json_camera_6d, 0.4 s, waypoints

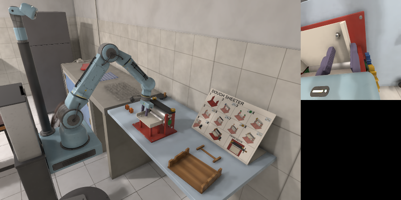R -51 80 1302, -19 93 32, -56 -36 74, 38. Base. Camera 752, 1 -90 -44
{"arm": {"position": [-0.051, 0.080, 1.302], "rotation": [-0.806, 0.040, -0.590, -0.562, -0.364, 0.743], "gripper": 0.038}, "base": [0.000, 0.000, 0.000]}

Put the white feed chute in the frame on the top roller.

{"arm": {"position": [-0.050, 0.039, 1.293], "rotation": [-0.808, 0.036, -0.588, -0.559, -0.361, 0.746], "gripper": 0.038}, "base": [0.000, 0.000, 0.000]}
